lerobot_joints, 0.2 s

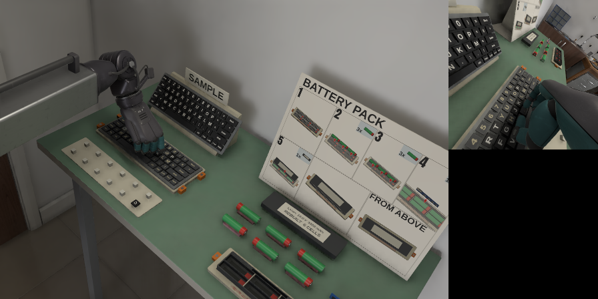R joints -10 86 249 -28 -89 105, 792 44 18, 7 16 -98, -5 -99 -16, 4, tips 18 31 104, 18 65 106, 6 36 86, -9 31 78, -18 32 70. Torso joints 649. Base. Camera 216 -597 811, 61 42 -67, 66 -75 12
{"j1.pos": -9.6, "j2.pos": 85.7, "j3.pos": 249.2, "j4.pos": -27.7, "j5.pos": -88.8, "j6.pos": 105.1, "grip.pos": 5, "thumb_x.pos": 17.9, "thumb_y.pos": 31.3, "thumb_z.pos": 104.2, "index_x.pos": 17.7, "index_y.pos": 65.5, "index_z.pos": 105.9, "middle_x.pos": 6.0, "middle_y.pos": 35.7, "middle_z.pos": 85.6, "ring_x.pos": -8.7, "ring_y.pos": 31.2, "ring_z.pos": 77.8, "little_x.pos": -18.3, "little_y.pos": 31.9, "little_z.pos": 69.5, "t1.pos": 649.1, "forward.pos": 0.0, "left.pos": 0.0, "turn_left.pos": 0.0}

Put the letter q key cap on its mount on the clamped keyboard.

{"j1.pos": -8.4, "j2.pos": 85.7, "j3.pos": 215.6, "j4.pos": -29.7, "j5.pos": -89.7, "j6.pos": 103.5, "grip.pos": 4, "thumb_x.pos": 18.0, "thumb_y.pos": 31.2, "thumb_z.pos": 104.2, "index_x.pos": 17.8, "index_y.pos": 65.0, "index_z.pos": 104.7, "middle_x.pos": 5.9, "middle_y.pos": 36.4, "middle_z.pos": 86.4, "ring_x.pos": -8.6, "ring_y.pos": 30.8, "ring_z.pos": 76.7, "little_x.pos": -18.3, "little_y.pos": 31.9, "little_z.pos": 70.5, "t1.pos": 649.2, "forward.pos": -0.1, "left.pos": 0.0, "turn_left.pos": 0.0}
